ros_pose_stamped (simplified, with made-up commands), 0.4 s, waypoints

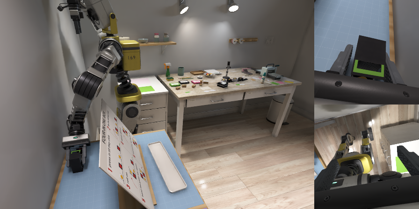R 228 -170 1310, 0 0 -100, 0 -100 0, 110. L 263 507 823, 3 83 -56, 100 -3 1, 52. Base. Camera 80 1128 1372, -25 -86 -44, -96 28 -1
right_pose: {position: {x: 0.2279, y: -0.1704, z: 1.3098}, orientation: {x: -1.000, y: 0.001, z: 0.000, w: 0.000}}
right_gripper: {position: 0.1100}
left_pose: {position: {x: 0.2628, y: 0.5070, z: 0.8226}, orientation: {x: -0.632, y: -0.615, z: -0.340, w: 0.326}}
left_gripper: {position: 0.0518}
base: {forward: 0.0000, left: 0.0000, turn_left: 0.000}

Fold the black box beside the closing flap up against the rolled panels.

right_pose: {position: {x: 0.2280, y: -0.1704, z: 1.3097}, orientation: {x: -1.000, y: 0.001, z: 0.000, w: 0.000}}
left_pose: {position: {x: 0.2602, y: 0.4066, z: 0.8222}, orientation: {x: -0.631, y: -0.615, z: -0.337, w: 0.332}}
base: {forward: -0.0002, left: 0.0000, turn_left: 0.000}
